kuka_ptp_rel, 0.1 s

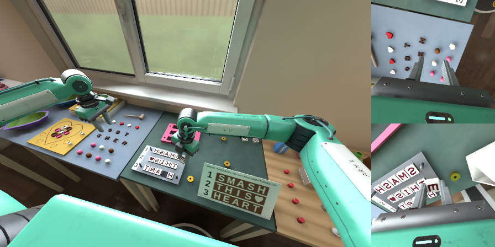R joints 83 8 -91 103 -89 85 -61, 425 98 86, -15 5 -99, -41 -91 1, 27. L joints 120 85 -113 118 95 -94 -62, 446 469 191, 1 0 -100, -100 8 -1, 40. Torso joints 591. Base. Camera 135 21 586, 71 16 -69, 22 -97 0

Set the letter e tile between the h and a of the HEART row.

R: PTP_REL {A1 -0.25, A2 -1.64, A3 -0.24, A4 0.91, A5 -2.14, A6 -0.98, A7 13.41}
R: GRIP(16.9)
